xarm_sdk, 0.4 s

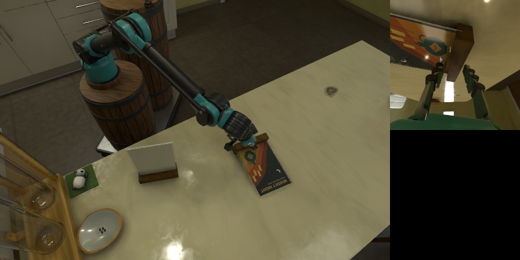R 471 821 62, -39 33 -86, -79 -60 12, 44. Camera 1008 707 856, -55 -14 -82, -25 97 1
arm.set_servo_cartesian([471.4, 821.1, 62.2, 171.8, 29.7, -56.6])
arm.set_gripper_position(324)

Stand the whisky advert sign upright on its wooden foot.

arm.set_servo_cartesian([471.9, 821.6, 62.2, 171.6, 29.7, -56.8])
arm.set_gripper_position(0)
